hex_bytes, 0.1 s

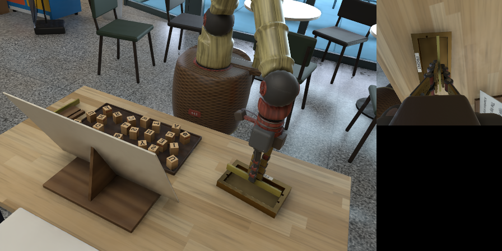R 230 594 601, 0 100 1, -59 1 -81, 5. Base. Camera 668, 4 59 81, 100 -7 0

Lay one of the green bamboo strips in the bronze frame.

80380283A800800800FFC800800800
